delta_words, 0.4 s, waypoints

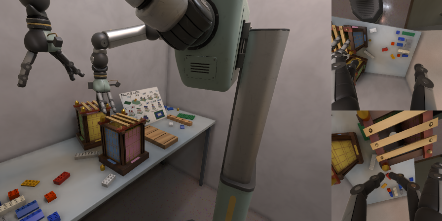R -305 295 800, -1 100 -7, 64 -5 -77, 8, tips 0 -14 145, 23 100 132, 0 12 146, -23 100 131. L -379 112 564, 0 100 1, -57 1 -82, 126, tips 0 76 145, 23 -99 133, 0 -74 147, -23 -102 129. Base. Camera 604, 1 34 94, 100 -4 0

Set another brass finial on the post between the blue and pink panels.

R right 22 up 55 away 34 tipaway 1 open 4t500499500i500503498m500502500r500503497 L right 5 down 18 away 13 tipnear 1 ccw 5 tipright 1 close 14t500489500i500496496m500511500r500500500 B500500500
